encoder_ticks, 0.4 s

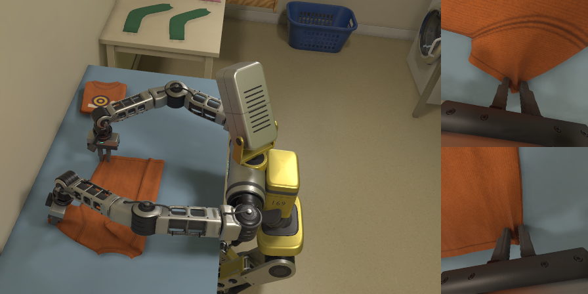R joints 98 21 -105 58 -77 84 -55, 579 -159 14, 1 1 -100, 100 1 1, 16. L joints 95 11 -105 40 95 -69 -150, 674 147 16, 32 0 -95, -1 100 -1, 21. Torso joints 239. Base. Camera 183 1096 1368, -2 -72 -70, -99 -6 10
3163,2285,858,2705,1168,3000,1419,16,3129,2178,857,2504,3127,1266,341,21,239,0,0,2048

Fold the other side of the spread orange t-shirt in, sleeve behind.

3161,2296,855,2730,1165,2994,1433,9,3124,2170,854,2491,3126,1264,337,10,238,0,0,2048
